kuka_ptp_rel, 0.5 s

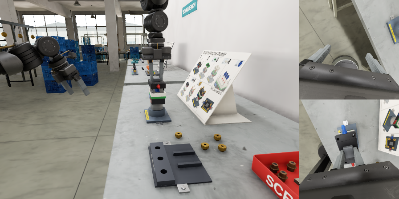R joints 86 9 -110 65 -69 4 108, 599 -131 170, 0 0 -100, 65 -76 0, 27. L joints -6 2 -16 121 0 -90 16, 426 158 111, 40 -11 -91, -3 -99 11, 110. Torso joints 912. Base. Camera -7 -512 298, 79 54 -29, 56 -83 -2

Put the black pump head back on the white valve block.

R: PTP_REL {A1 -1.27, A2 -0.66, A3 -1.19, A4 -1.67, A5 1.58, A6 0.08, A7 -0.68}
R: GRIP(44.1)
